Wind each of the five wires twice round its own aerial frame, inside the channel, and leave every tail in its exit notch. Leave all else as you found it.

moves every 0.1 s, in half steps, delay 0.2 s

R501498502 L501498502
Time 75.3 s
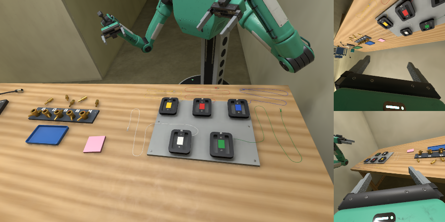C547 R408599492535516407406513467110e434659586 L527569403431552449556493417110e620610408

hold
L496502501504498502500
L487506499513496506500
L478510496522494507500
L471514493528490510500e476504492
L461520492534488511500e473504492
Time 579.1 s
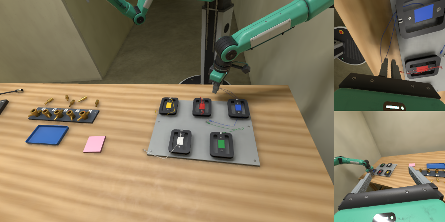C547 R408544492534516407406514468110e431603591 L537636395491599507442501418010e626547408

L506478494479502473500
L507474493473500467500
L508472494472500466500
L511472495472500466500
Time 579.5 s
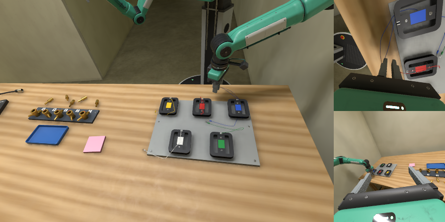C547 R408544492534516407406514468110e431603591 L537633394502600500442501419013e623548406

L508472494474500465500
L508472494474500465500
L508474494475500466500
L506482498484500479500
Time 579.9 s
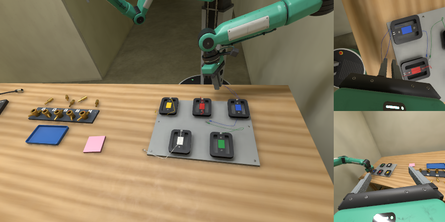C547 R408544492534516407406514468110e431603591 L539628392527594481442500419013e613551403

hold
L502496503499500498500
hold
hold
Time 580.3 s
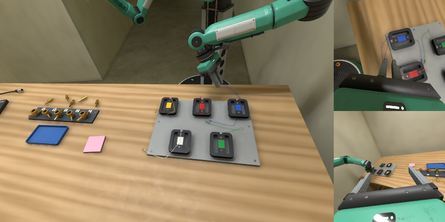C547 R407544492534516407406514468110e431603591 L540624391542586470442500419013e607552402

L496496505
L493494507e488496496
L493492507
L491490508
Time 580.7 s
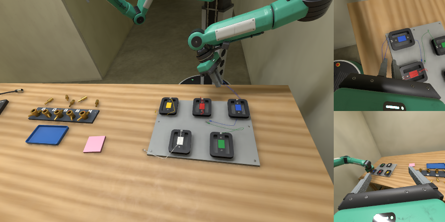C547 R408544492534516407406514468110e431603592 L540624392542586470442500419013e606552401

L491488511
L486488512
L484486513
L484484516
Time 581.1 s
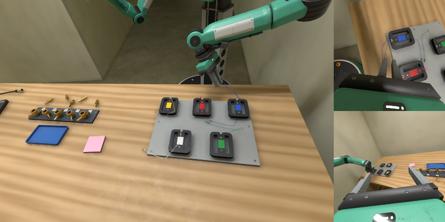C547 R408544492534516407406514468110e431603592 L539624392542586470442500419012e605552401

L481482518
L479480519
R499500506 L476478518
L476478518
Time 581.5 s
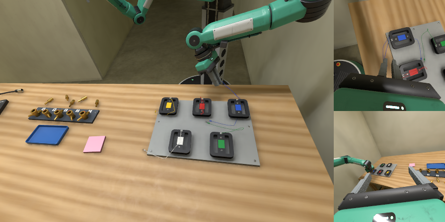C547 R408544492534516407406514468110e431603592 L539623393542585469442500419012e604552401

R498498508 L501496504500500500500
hold
hold
R503498498 L503500498
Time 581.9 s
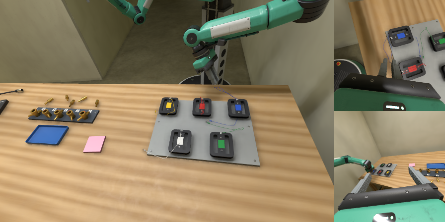C547 R408544492534516407406514468110e431603592 L537622394542585469441500419013e603552401

R502498496
hold
R501498504
L511500498508500512500
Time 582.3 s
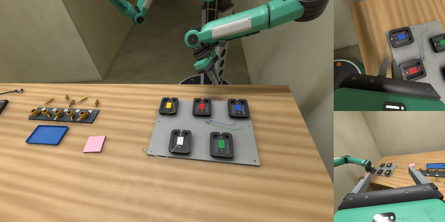C547 R407544492534516407406514468110e431603592 L538622393542585469441500419013e603552401

L540502488524502537500
R504498502 L564512481534502552500
L570536479533502550500
L559554480526502543500
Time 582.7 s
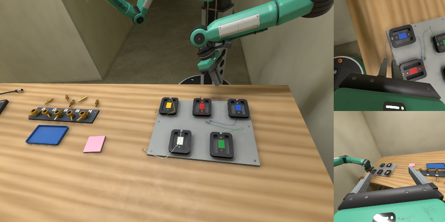C547 R407544492534515407406514468110e431603592 L541623392532592477441500419013e614548403

L540554485519502533500
L525542491514502524500
L515526497511502519500
L510512501509500513500
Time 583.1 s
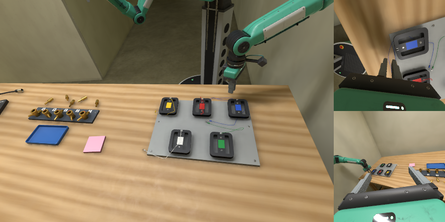C547 R408544492534516407406514468110e431603592 L554633388500600496440497420013e635540411

L506502501506500508500
hold
hold
L496504505499496496497
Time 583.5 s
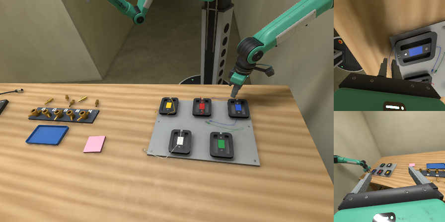C547 R408544492534516407406514468110e431603592 L556637387490599502440495420013e638538413

L493510507498492489500
L493512507498492487500
L494510506498492487500
L496512505
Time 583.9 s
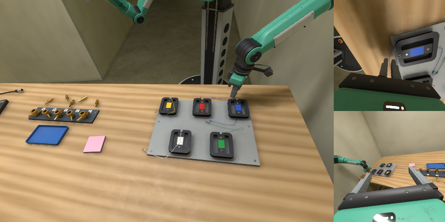C547 R408544492534516407406514468110e431603592 L555638387493600502442497418010e636540412

L499516503498498497500
L501518502
L499516503
L499512503
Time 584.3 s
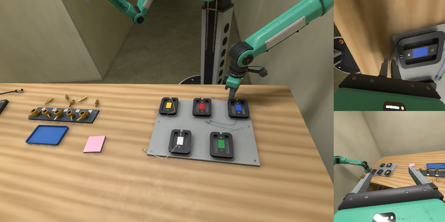C547 R408544492534516407406514468110e431603592 L554642388499600501446500416010e633543411

L501508502
L501504502
hold
hold
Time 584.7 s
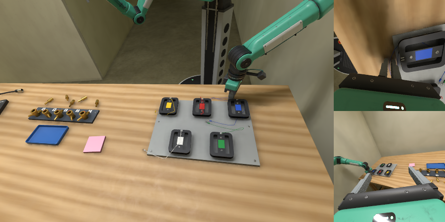C547 R408544492534516407406514468110e431603592 L554645388500600500445500416010e632544410

L501498502500500500490
hold
hold
hold
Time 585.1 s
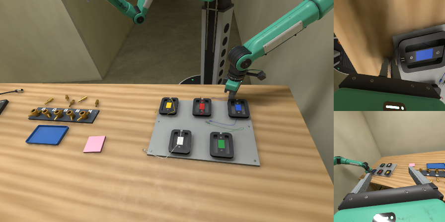C547 R408544492534516407406514468110e431603592 L554645388500600500445500416000e632544410

hold
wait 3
L491490523505476504500
L483484543511452505500
L481484544511444502500
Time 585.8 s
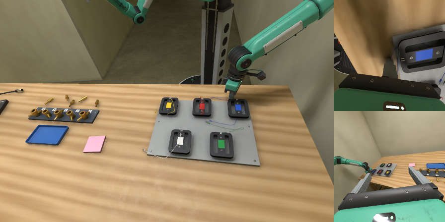C547 R408544492534516407406514468110e431603592 L554645388500600500445500416000e632544410

L480490538510442501500
L477494534509440499500
L478494532508438497500e488504493
L477494530508438497500
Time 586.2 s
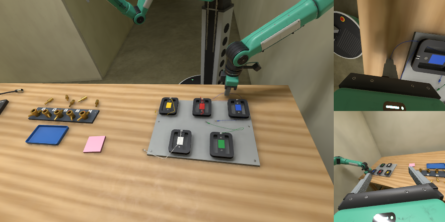C547 R408544492534516407406514468110e431603592 L550643396495600507483506402000e632545411

L473494528509438499500
L470496527509438499500
L468496524506438498500
L463494524506438498500
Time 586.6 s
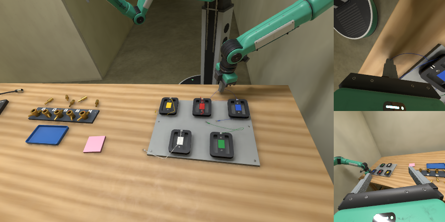C547 R407544492534516407406514468110e431603592 L544642402493599510530512405000e630546410

L461496524509440499500
L457496522509446499500
L453496519507454500500
L451496513504466502500
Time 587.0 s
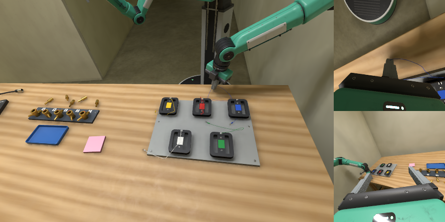C547 R408544492534516407406514468110e431603592 L536642407488599512569516430000e627550409

L451496509502478503500
L448494506501484502500
L449494503499488503500e459516489
L458496499
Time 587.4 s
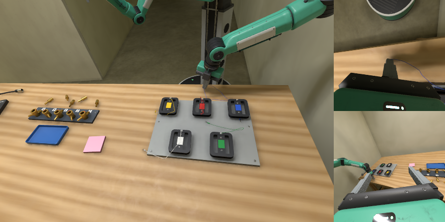C547 R407544492534516407406514468110e431603592 L525641410484598512586520452000e621555407

L472496497499498503500
L488498501
L497498502
hold
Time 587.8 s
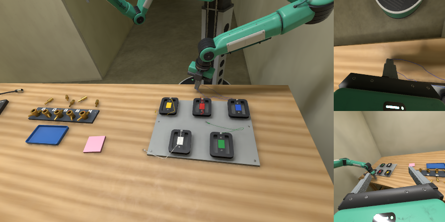C547 R407544492534516407406514468110e431603592 L516641410482598511588521457000e614557406

hold
hold
hold
L503498501
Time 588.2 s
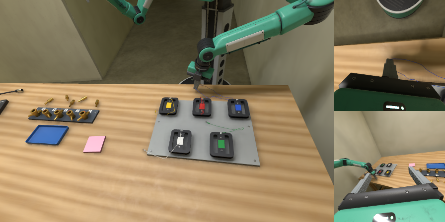C547 R407544492534516407406514468110e431603592 L516641410482598511588521457000e614558406

hold
hold
hold
hold
L495498503
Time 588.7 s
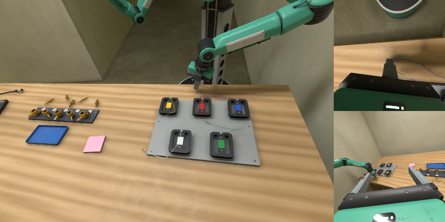C547 R407544492534516407406514468110e431603592 L516641410482598511588521457000e614558406

L487496506499500498500
L483496507
L484496506499498498500
hold
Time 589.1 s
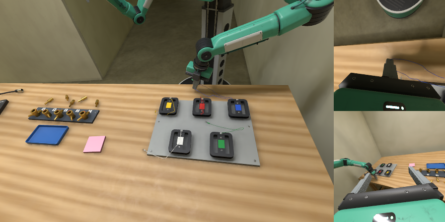C547 R408544492534516407406514468110e431603592 L514641410482598511588521457000e612558405

hold
L501498502
hold
hold
L498498504
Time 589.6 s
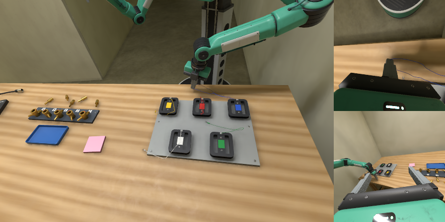C547 R408544492534516407406514468110e431603592 L512640411483598510588520458000e610559405

L493498507
L490498507
L492498506
L492498506
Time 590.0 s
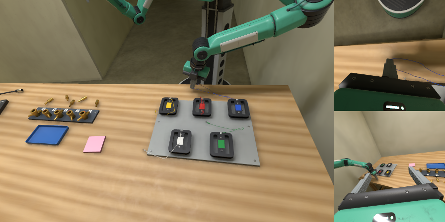C547 R407544492534516407406514468110e431603592 L511640411483598510588520458000e610560405

L490498507
L501498502
hold
hold
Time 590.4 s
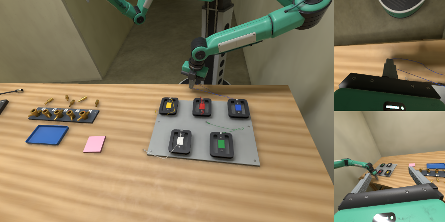C547 R408544492534516407406514468110e431603592 L510640412483598510589520458000e608560405

L501498502
L501498502
hold
L501500502
L501508502
